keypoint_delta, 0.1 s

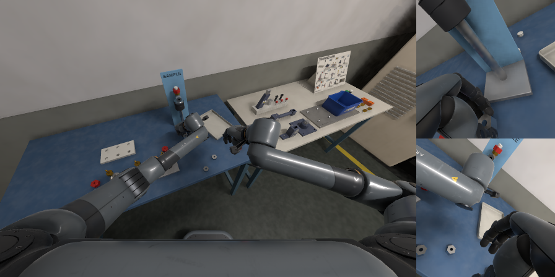R 98 483 337, -1 100 0, -37 0 93, 43, tips 17 17 123, 26 77 124, 6 76 124, -13 40 67. L -133 642 527, 1 100 0, 76 0 -64, 18, tips 17 -28 123, 25 -61 125, 6 -64 125, -13 -41 58. Base. Head 0 52. Camera 695, 0 79 62, 100 0 0

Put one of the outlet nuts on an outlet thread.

R499499499502501496499501504t500499500i500500500r500500500 L506462471484500505516500494t501489497i500504499m500506498r500499499 B500500500
